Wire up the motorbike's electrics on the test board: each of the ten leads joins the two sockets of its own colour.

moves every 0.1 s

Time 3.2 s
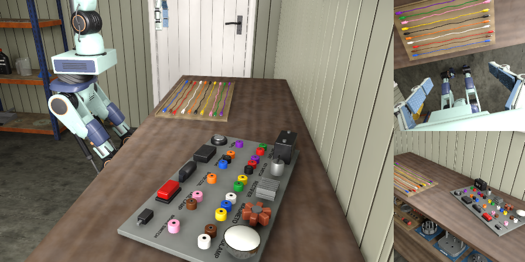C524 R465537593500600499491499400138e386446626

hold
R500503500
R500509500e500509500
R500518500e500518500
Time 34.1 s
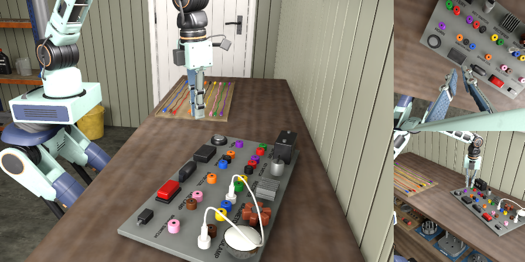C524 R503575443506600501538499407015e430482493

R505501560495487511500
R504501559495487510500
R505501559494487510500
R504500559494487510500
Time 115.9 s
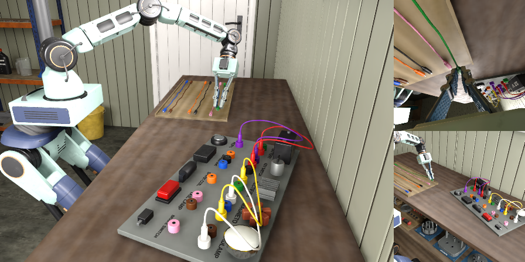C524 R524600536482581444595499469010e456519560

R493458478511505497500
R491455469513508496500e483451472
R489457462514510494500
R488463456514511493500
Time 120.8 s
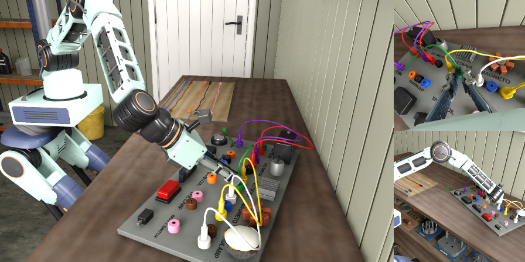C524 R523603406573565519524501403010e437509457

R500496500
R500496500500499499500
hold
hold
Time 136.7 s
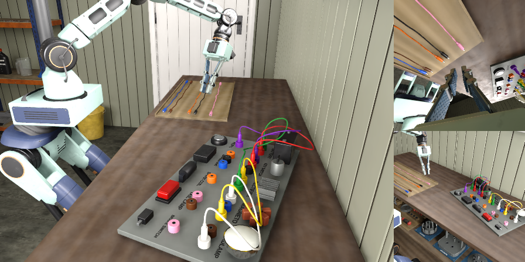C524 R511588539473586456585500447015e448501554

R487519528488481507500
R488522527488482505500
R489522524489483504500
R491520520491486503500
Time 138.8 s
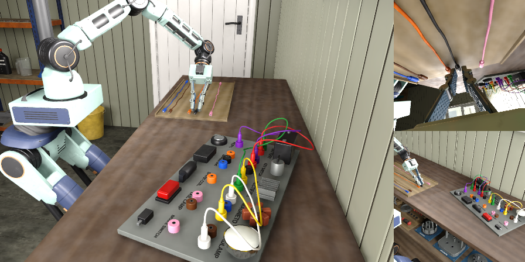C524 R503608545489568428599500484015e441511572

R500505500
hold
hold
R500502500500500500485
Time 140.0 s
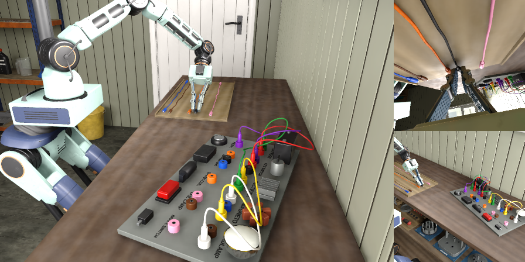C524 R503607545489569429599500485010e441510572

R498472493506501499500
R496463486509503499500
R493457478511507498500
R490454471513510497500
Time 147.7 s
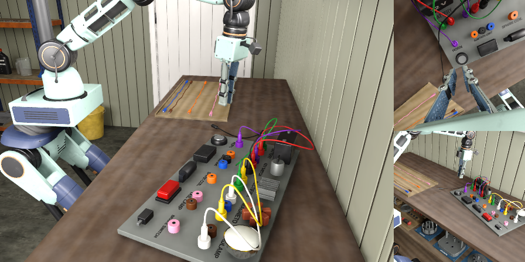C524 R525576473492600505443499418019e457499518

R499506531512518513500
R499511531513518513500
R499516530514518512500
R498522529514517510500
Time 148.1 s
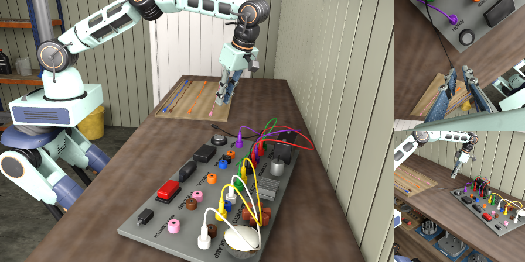C524 R524582488476593529421499439019e463510511

R497527528514516509500
R498530526513514508500
R499529520510512505500e507514498
R499522514507508503500
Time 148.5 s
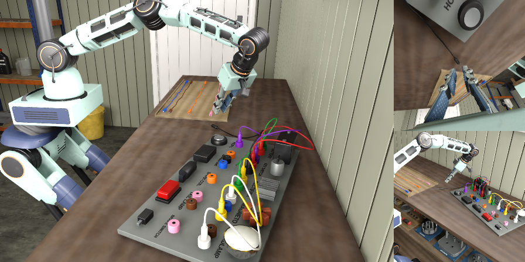C524 R523594498475583549411500455019e466517508

R499515509504505502500
R499508504502503501500
hold
hold
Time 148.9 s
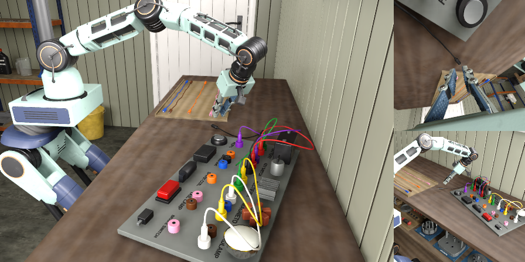C524 R523597500476582552409499459019e467518508

hold
hold
R500502501501498500500
R500505503502496500500
R499510506503493501500
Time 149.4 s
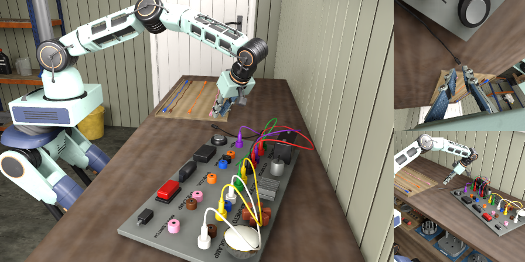C524 R522598500475581553410500457019e468520508

R498514509503491502500
R498518511504489502500
R498519511505488502500
R498516509503491502500
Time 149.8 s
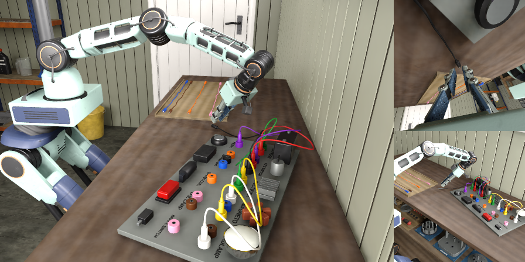C524 R522605505463577552418500442019e471530506

R497514507502495501500
R498511504
R500510500
R501507500
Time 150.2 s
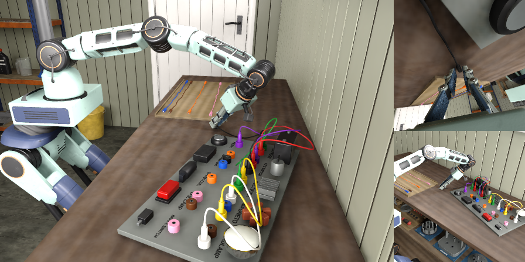C524 R521610507460576552421501438019e472535506

R500506500
hold
hold
R500503500500500500482
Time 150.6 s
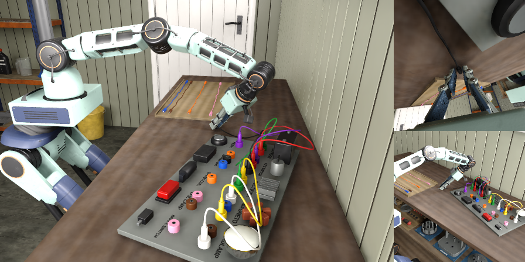C524 R521611507460576552421501438018e472535505

hold
hold
hold
hold
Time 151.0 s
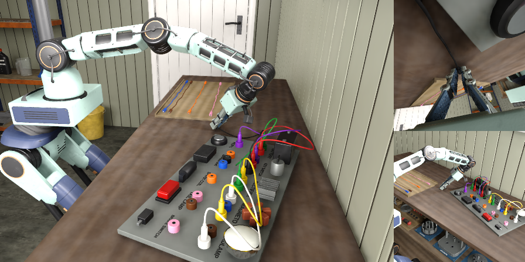C524 R521611506460575552421500438011e472536505

hold
hold
hold
R501497500499501499500
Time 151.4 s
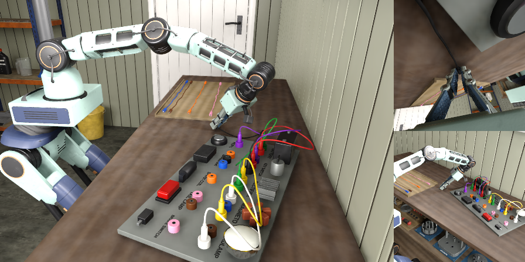C524 R521611506460576552421500438010e472536505

R502490499498501498500
R502477497495500497500
R502466493492500495500
R501458487489501492500e485454524
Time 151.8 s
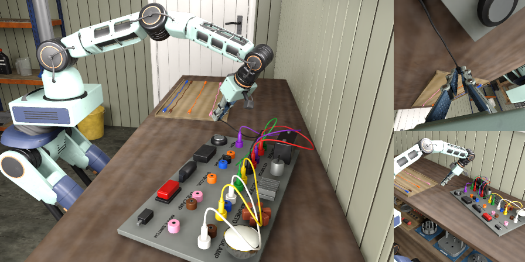C524 R522600504466582545420500439010e470525509

R500455481485502489500
R499455476482503487500
R499458473481504487500
R499464470480504487500
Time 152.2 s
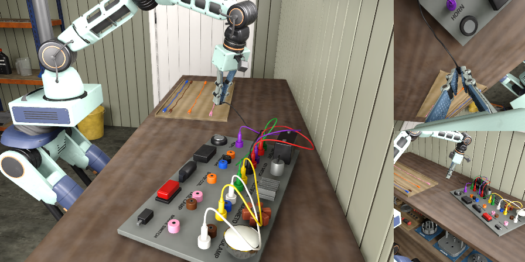C524 R522581493486596523417501444010e459503521

R500471468479504488500
R500479465479503488500
R501487461479503488500e479482526
R501493459479504488500e483488525
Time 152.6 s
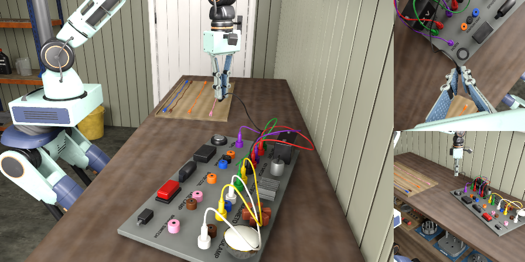C524 R522573480503600498415501447010e448491531

R501497459479504488500e486492524
R501499459479504489500
R501500458478504489500
R502502458478504489500
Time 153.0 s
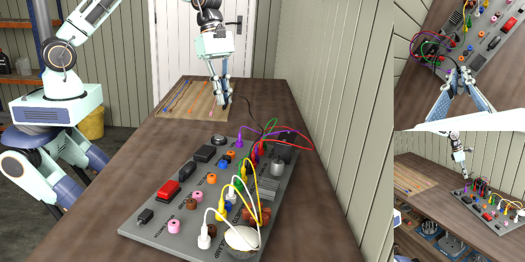C524 R522572459520591463412501453010e443488540

R502505459478504489500
R502517465479504490500
R501530473481504491500
R501539483484503493500
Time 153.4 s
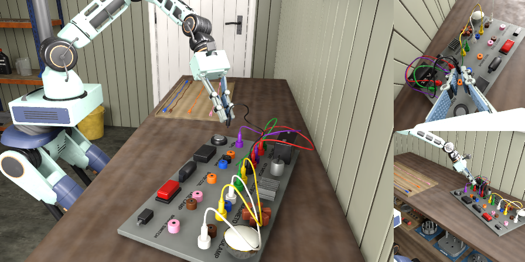C524 R523579447529575440410501457010e447496549

R500540492488502495500
R500534497493501497500
R500525499
R499517499500500500500
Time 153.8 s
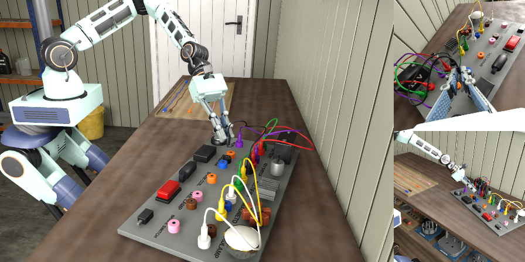C524 R523594444531566432409500458010e452508555

R500512500
hold
hold
hold
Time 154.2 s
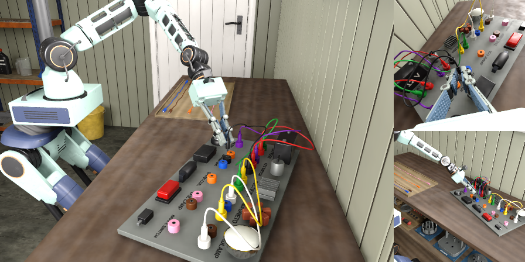C524 R523596444532566432409500458010e453509554

R500503501499500500500
R500506501499500501500
R501509500499500502500
R501510500
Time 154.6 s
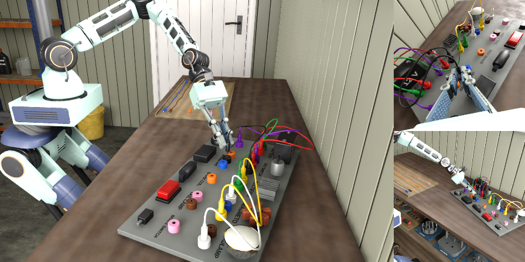C524 R523599444530566431409498458010e454511555

R499511500500500501500
R498510500501500501500
R498511500501500502500
R498513501502501502500
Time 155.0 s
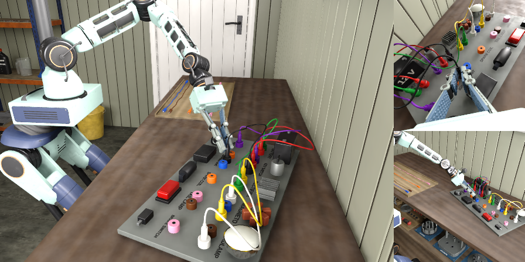C524 R523601445530566431409498458010e456513555

R497515501
R497516501503500503500
R497516501
hold
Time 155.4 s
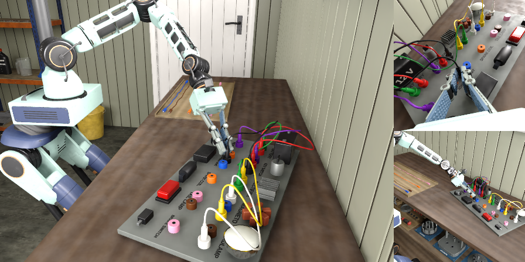C524 R523603445530566431409498458010e456514555

R498508501502501502500
R499505501
R499501500501500501500
R500498500500500500500
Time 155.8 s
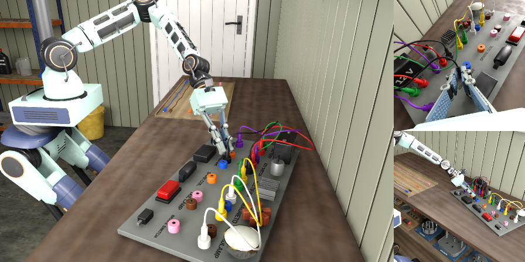C524 R523603445530566431409498459010e456514555

R500497500
hold
hold
R500497500499500499510
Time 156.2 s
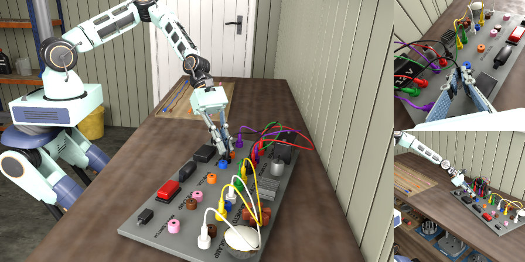C524 R523603445530566431409498459011e456514555

R500497500499500499505
hold
hold
hold
hold
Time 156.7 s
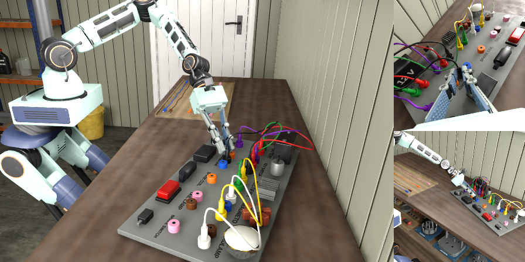C524 R523602445530565431409498459016e456514555

R499498501
R498493504
R496485508501498500500
R494475513502496500500
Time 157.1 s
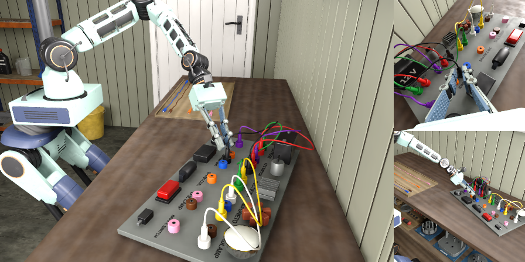C524 R522599446531566431409498458016e453511556

R491468516504492501500e471453492
R488467520508486503500e461436473
R486470520511481506500e455432457
R487473521512479508500e454442451
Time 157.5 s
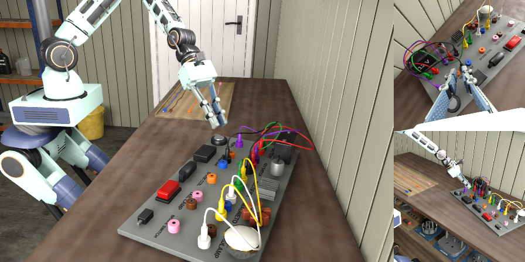C524 R517585454540574445419500441016e438486546

R487479524511479510500e457456454
R486485526510479511500e463468461
R485491528509478511500e470478468
R484497531509478512500
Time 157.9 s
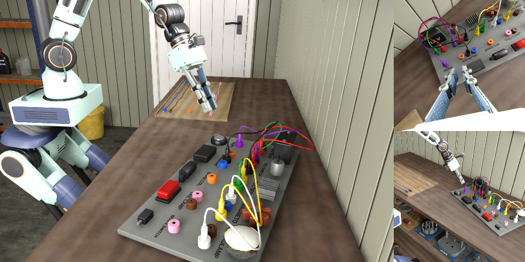C524 R512578464542585467439500421016e421471529

R483501534508479513500
R484502534507479513500
R484503534505479513500
R485504534504480514500
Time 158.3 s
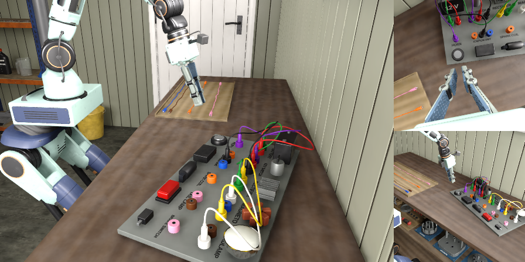C524 R503578480530595490471499404016e416468524

R485504535503480514500
R485505535503479514500
R486504535502479514500
R486504536500479515500
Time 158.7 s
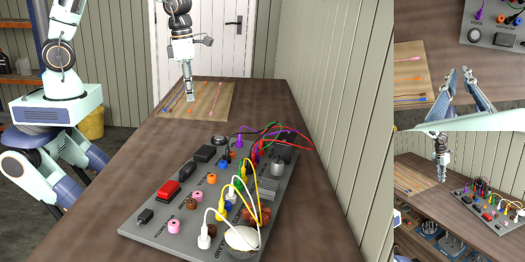C524 R497580495511599500502500400016e418469525

R486504536499479514500
R486505536498480514500
R486505537496480514500
R487505538495479513500e509509522
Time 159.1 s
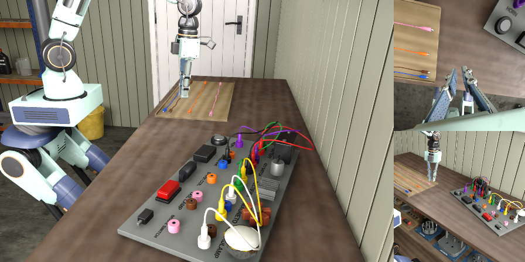C524 R491582511490599496533499405016e422471531

R486504537495479513500e508510524
R487505537494479512500
R486506538493479512500
R486506538492480511500
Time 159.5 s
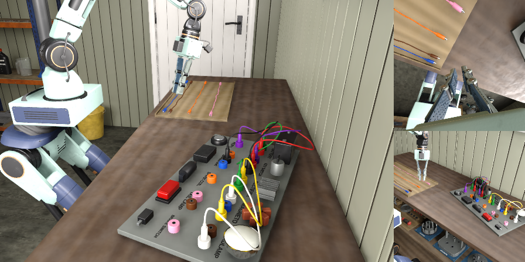C524 R485584527475595480561499421016e424476542

R486507538491480511500
R486510537490480510500
R487513535489479509500
R488516533489479508500
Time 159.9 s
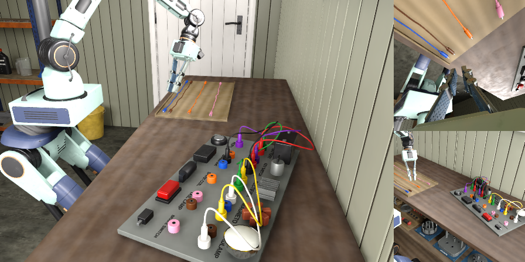C524 R479588544472586457583499444016e426482555

R488520531488479507500
R489522529488480505500
R490521525489482504500e493524535
R493519519491485503500
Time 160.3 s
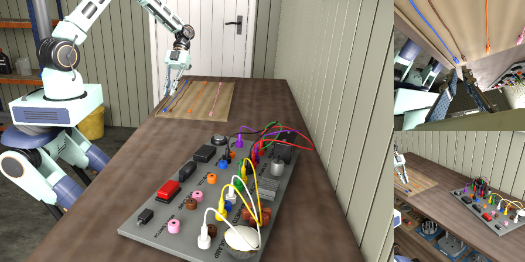C524 R474597557481574435596499471016e424493571

R495515513493488502500
R496510508496493501500
R498506504498496500500
hold
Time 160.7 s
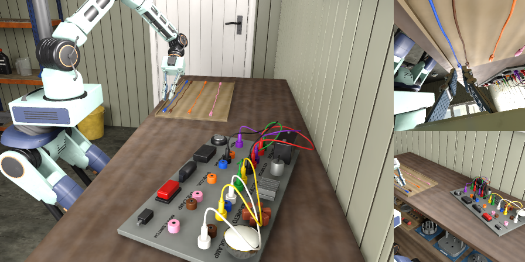C524 R472602561488568428599499483016e422498577

hold
hold
R500500500
hold
R499500497
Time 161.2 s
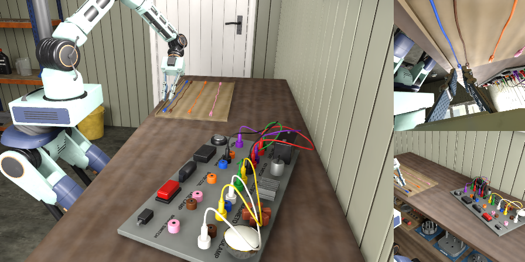C524 R472602561488568428599499484016e422498577

R498501492
R497502484501500501500
R496504479
R497506481
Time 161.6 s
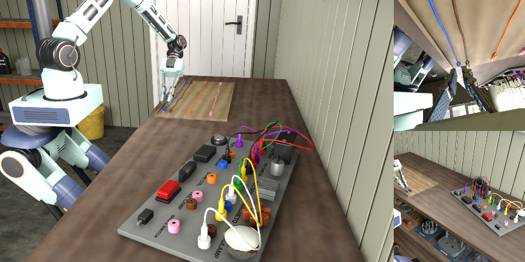C524 R471603555488569428599500484016e422495575

R497508485
R498509492
R499510497
R500509500
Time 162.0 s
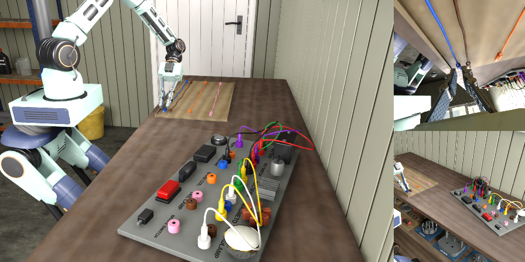C524 R470607551488569428599500484016e423496575

R500507500
R500504501501500500500
hold
hold
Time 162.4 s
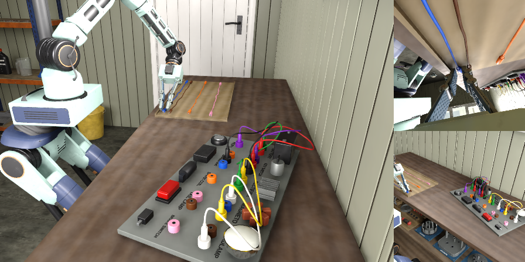C524 R470609551488569429599500484016e424497575

R500501501500500500485
hold
hold
hold
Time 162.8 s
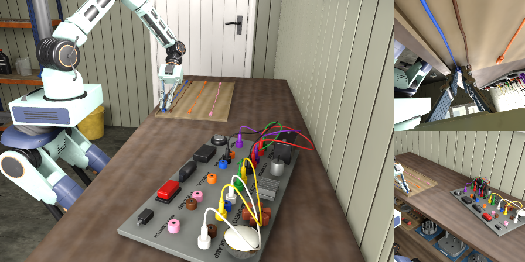C524 R470609551488569428599500483011e424497575

hold
hold
R499497499501500500500
R499492498502500500500
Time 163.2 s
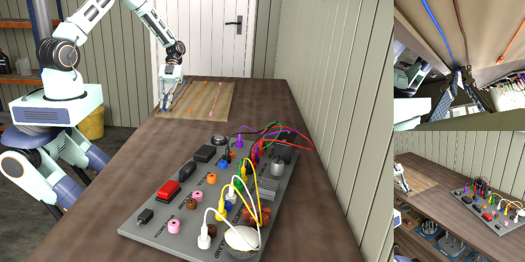C524 R470609551488569429599500484010e424496575

R499483496503501500500
R499473492505502499500
R496464486507503498500e484466471
R493458477509506498500e480461461
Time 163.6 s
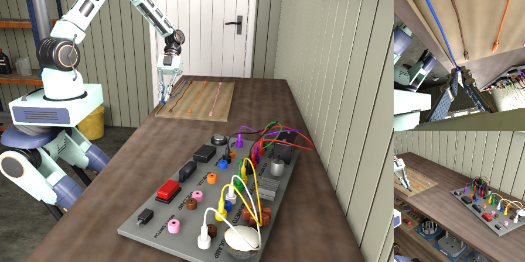C524 R469598547488575435598500481010e419485566

R490456469510510498500e479461453
R487456462510512498500e476464447
R485460456510513497500
R484467450510514497500
